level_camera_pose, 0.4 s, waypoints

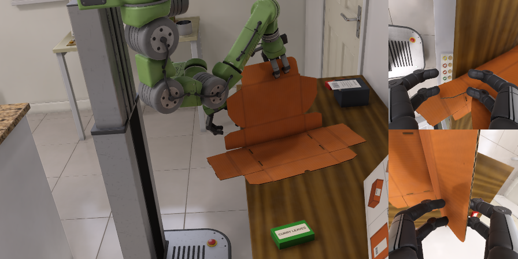R 232 599 1445, 18 93 30, -26 -25 93, 22, tips 18 -21 131, 18 17 131, -18 17 131, -18 -17 131. L 49 786 1396, 41 91 -6, 91 -41 -1, 49, tips 19 32 132, 18 -32 131, -18 -33 132, -18 33 131. Base. Camera 849, -5 49 87, 99 11 0
R558650611518593530474475593022t500500500i500500500m500500500r500500500 L512697599541591494591459499049t500500500i500500500m500500500r500500500 B500500500

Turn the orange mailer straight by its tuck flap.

R558649611518593531474475593011t500502500i500492500m500498500r500508500 L512697599541591495591459498049t500500499r500501500
